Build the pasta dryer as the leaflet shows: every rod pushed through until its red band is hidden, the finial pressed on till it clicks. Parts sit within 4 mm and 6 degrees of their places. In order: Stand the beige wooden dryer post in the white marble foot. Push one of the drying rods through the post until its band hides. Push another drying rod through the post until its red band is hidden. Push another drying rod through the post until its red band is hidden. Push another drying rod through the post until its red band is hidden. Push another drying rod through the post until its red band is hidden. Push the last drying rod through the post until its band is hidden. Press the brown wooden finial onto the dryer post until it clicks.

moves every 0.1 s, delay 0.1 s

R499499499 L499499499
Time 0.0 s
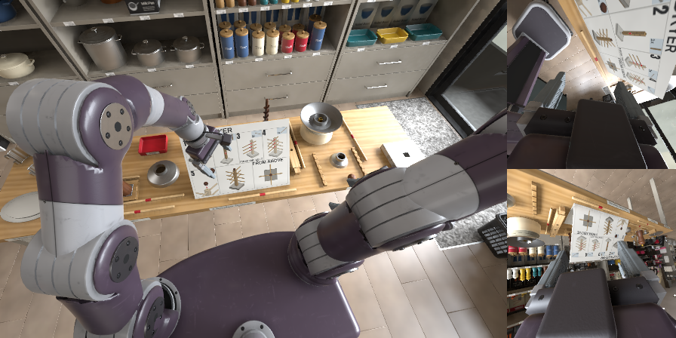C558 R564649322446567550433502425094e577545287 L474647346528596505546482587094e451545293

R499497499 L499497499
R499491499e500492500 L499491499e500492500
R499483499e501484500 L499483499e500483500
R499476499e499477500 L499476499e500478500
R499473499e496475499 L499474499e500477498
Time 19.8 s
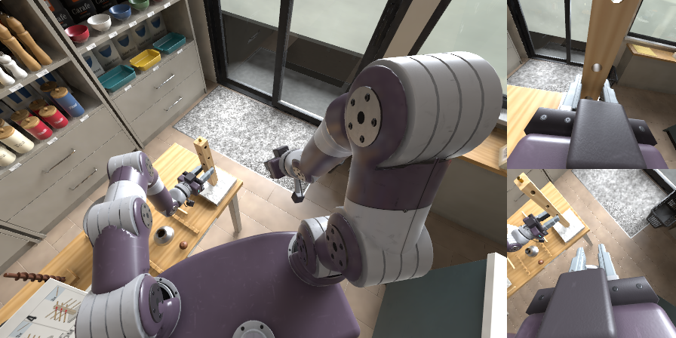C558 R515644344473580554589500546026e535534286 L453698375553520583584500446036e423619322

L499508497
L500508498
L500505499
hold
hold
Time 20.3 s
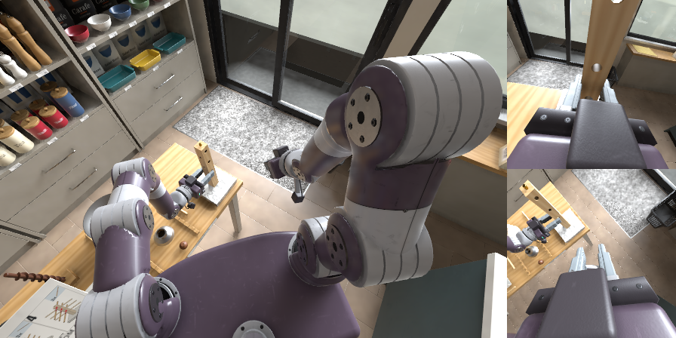C558 R515644344473580554589500546026e535534286 L453703375553519583584500446036e423625321

hold
L500499498500500500514
hold
hold
hold
L496497493
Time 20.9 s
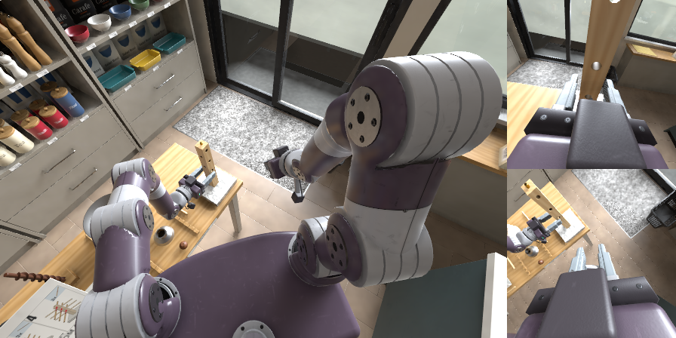C558 R515644344473580554589500546026e535534286 L453703375553519583584500446050e423625321

L488494480
L480491467
L474489459500500500500
L470490459498496500500
L466492466494488498500
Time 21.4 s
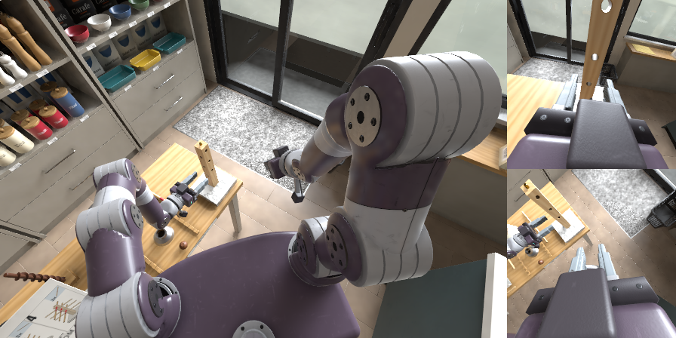C558 R515644344473580554589500546026e535534286 L443699360552520583585500447050e409620315

L466496477489480497500
L469501490486475497500
L473504499485473496500
L476505503485472496500
L476505503485471497500
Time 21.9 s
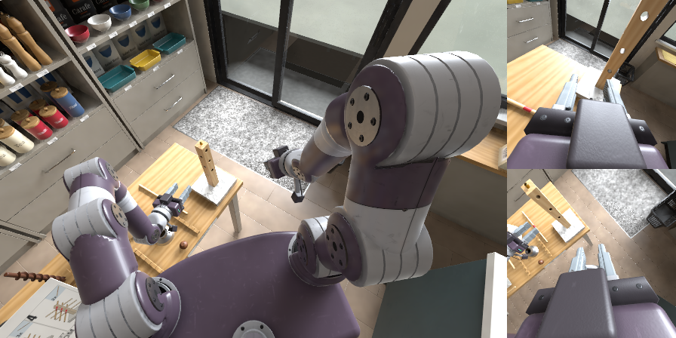C558 R515644344473580554589500546026e535534286 L428699353523535591597488480050e407613314

L476505502485471497500
L477505501484471496500
L477505501484471496500
L477505500484471497500
L478506499484471497500
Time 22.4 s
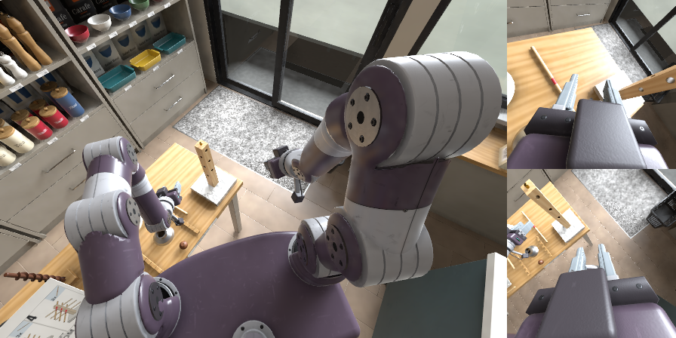C558 R515644344473580554589500546026e535534286 L416702354482559579593483534050e422601320

L479509498484471497500
L480513498485471497500
L483521497486474497500
L486531497487477497500
L490535497491483497500
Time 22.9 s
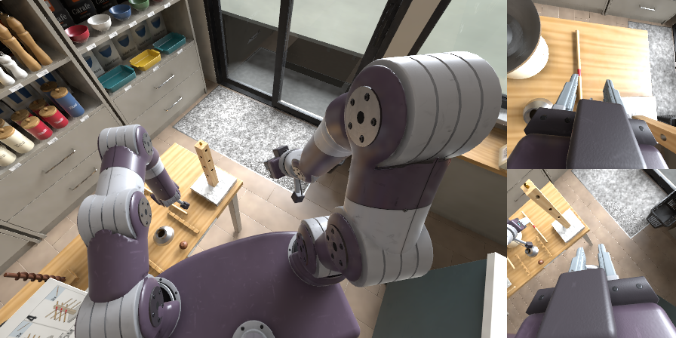C558 R515644344473580554589500546026e535534286 L404709354454578543564494577050e431596324

L496532498495491498500
L500521498
L501509499500499500500
hold
L500500499
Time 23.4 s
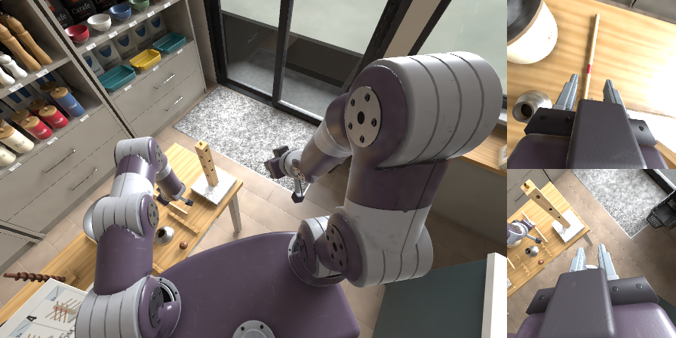C558 R515644344473580554589500546026e535534286 L402723353451582528550500587050e432608325

hold
hold
hold
hold
L499512498500500500476
L498525497
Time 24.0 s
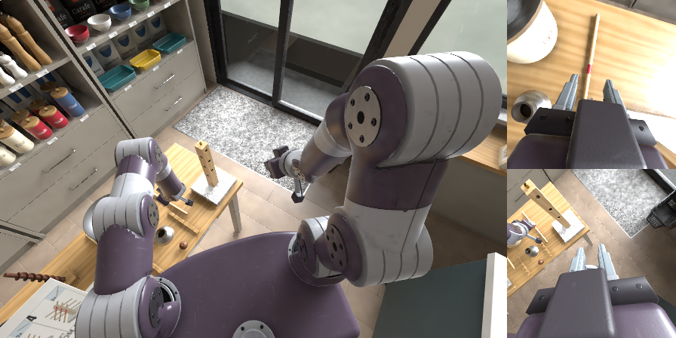C558 R515644344473580554589500546026e535534286 L401724354451582528550500587050e432610325

L498530496
L499526497
L500521498
L500515499
L501507499
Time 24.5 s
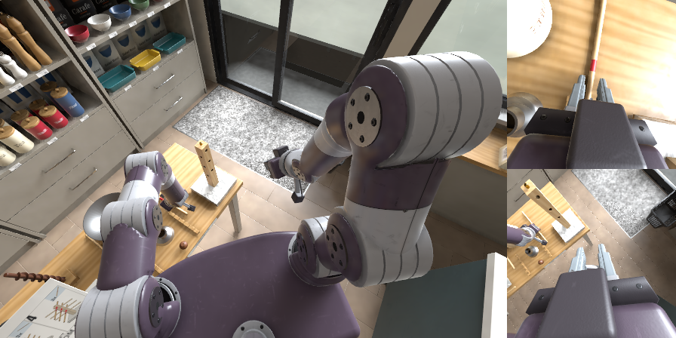C558 R515644344473580554589500546026e535534286 L401737353450582528550500587026e432622324

hold
hold
hold
L500499499500500500474
hold
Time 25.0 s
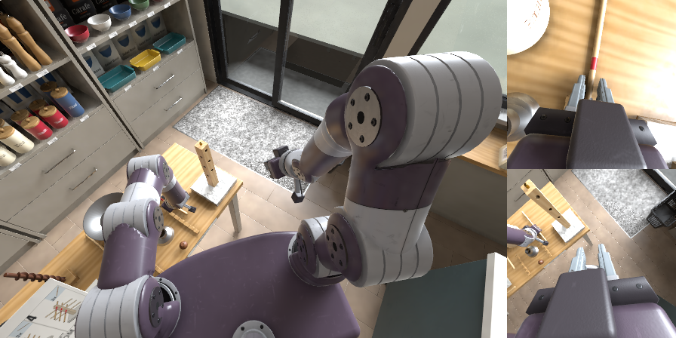C558 R515644344473580554589500546026e535534286 L401739353451582528550500587026e432624324

hold
hold
L500491500
L500477500
L500462499500501500500
L500452498500502501500
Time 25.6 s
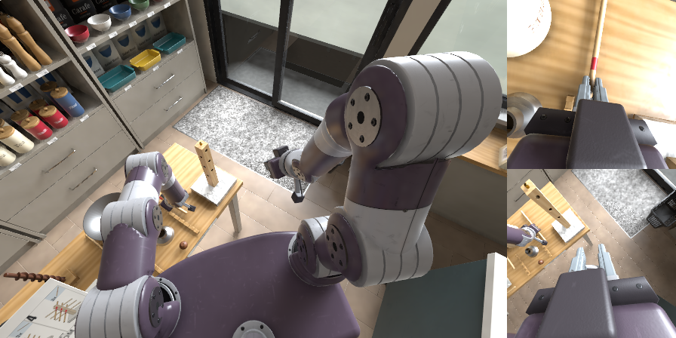C558 R515644344473580554589500546026e535534286 L401732353451582529550500586011e432615324

L502450495500507501500
L505454490500516501500
L508464485500524500500
L511477482499529500500
Re500500499 L512487480500531500500e475488492
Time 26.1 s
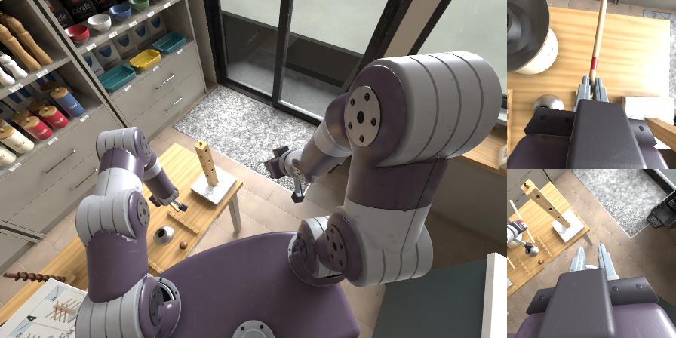C558 R515644344473580553589500546026e535534286 L403711349458582539568500573011e428596322

L513493480500531500500
L514497480500531499500
L514499479500532499500
L514499478501532499500
L514500477501531499500
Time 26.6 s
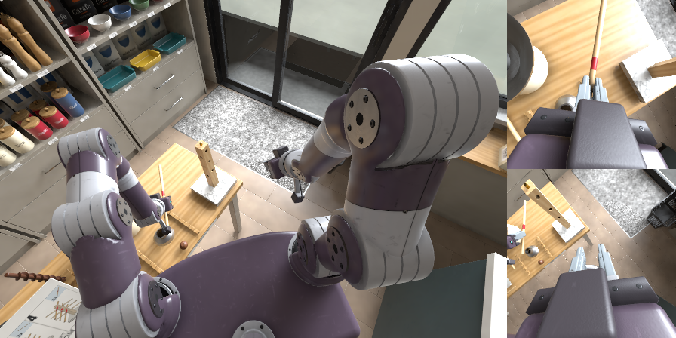C558 R515644344473580553589500546026e535535286 L411708338489582556598501519011e410593315

L514500477500531500500
L515500476500532500500
L515500478500531499500
L516501481500529499500
L516503490500524500500
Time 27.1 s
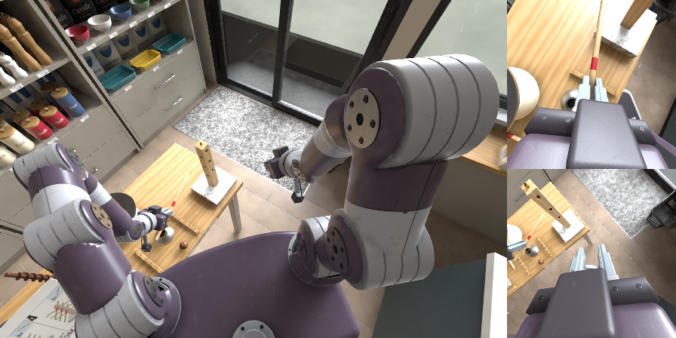C558 R515644344473580554589500546026e535535286 L418708327520582554593500464011e397594306

L517505502500516500500
L514504508499509500500
L508501505
hold
L500499499501500500500
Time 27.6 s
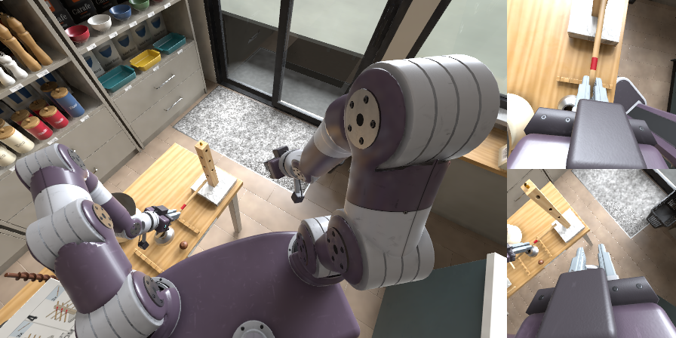C558 R515644344473580554589500546026e535535286 L424710328531582548584500446011e399595308

hold
hold
hold
hold
hold
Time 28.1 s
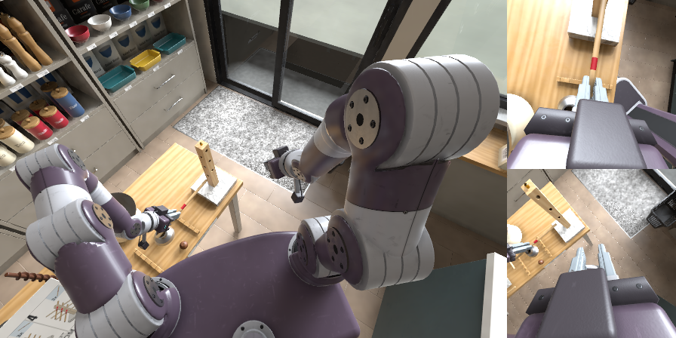C558 R515644344473580554589500546026e535535286 L424710328531582548584500446011e399595308

hold
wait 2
L500496503
L500493506
L502494507
L504496507
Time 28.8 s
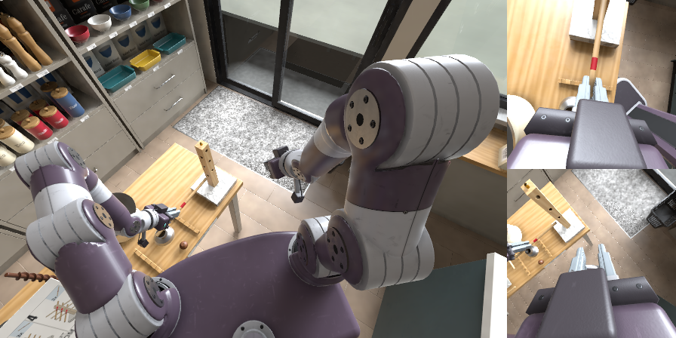C558 R515644344473580554589500546026e535535286 L424708330531582548584500446011e400594308

L505498507
L506499507
L506500508
L506499508
hold
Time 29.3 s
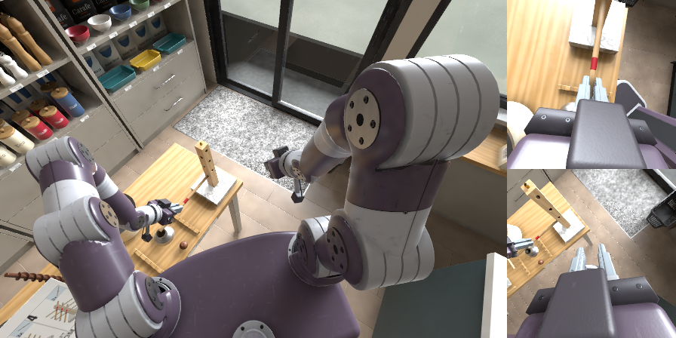C558 R515644344473580554589500546026e535535286 L427708334531582548584500446011e404593311

L502499501
hold
hold
L504499506500500500509
L509499515
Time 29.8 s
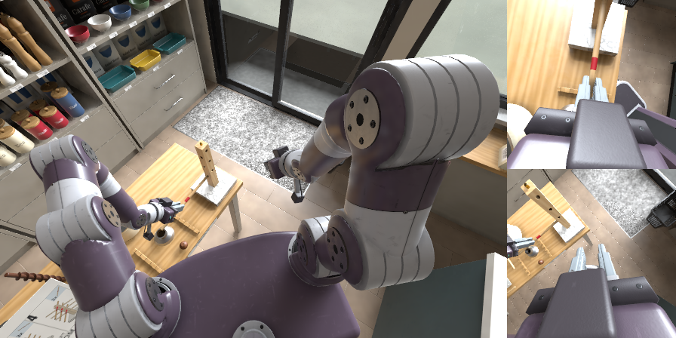C558 R515644344473580554589500546026e535535286 L428708335531582548584500446011e406593312

L515499523
L519498528500500500509
L521498531
L521499531
L521499530
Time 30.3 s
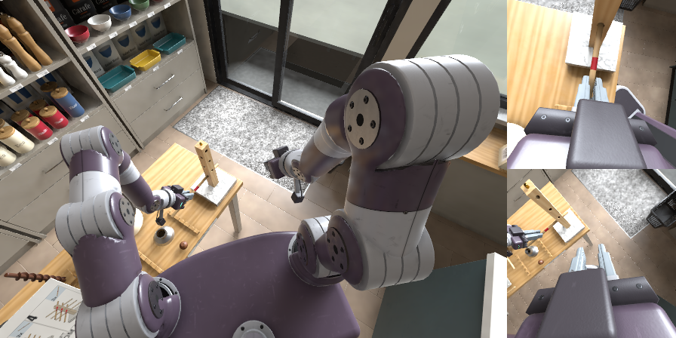C558 R515644344473580554589500546026e535535286 L436708349531582548584500446011e417592318

L520499530501500500509
L519499530
L518499527
L514499520
L509499513
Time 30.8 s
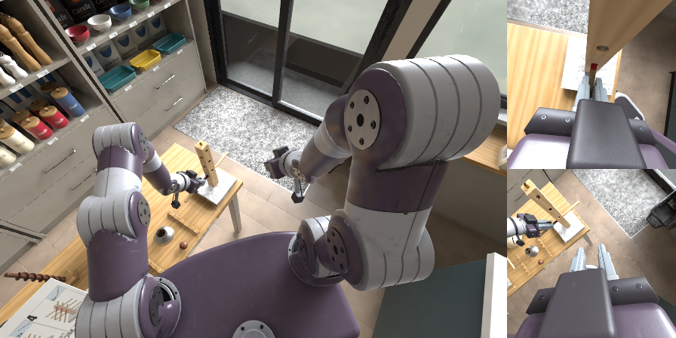C558 R515644344473580554589500546026e535535286 L446708365531582548584500445012e430594323

L505499506
hold
L501500500
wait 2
L501500500
L501499501
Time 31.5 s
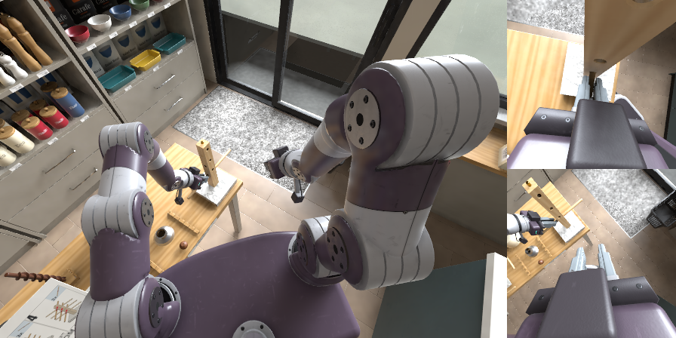C558 R515644344473580554589500546026e535535286 L448708368531582548584500446012e432594324

hold
hold
hold
hold
hold
